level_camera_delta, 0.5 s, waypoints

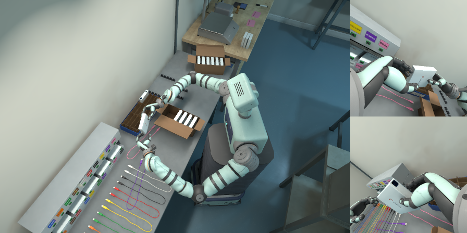R -140 1119 784, -24 18 -95, -95 16 27, 17, tips 12 24 105, 20 53 107, 5 54 105. L -133 1101 653, 23 16 96, 97 -15 -21, 28, tips 12 -19 104, 20 -59 105, 5 -59 105. Base. Camera 1348, 3 81 58, 100 -3 0

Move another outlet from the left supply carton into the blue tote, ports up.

R467505572566506488485t502518494i498489497m499494498 L575485596442515527499t500500500i500500500m500500500
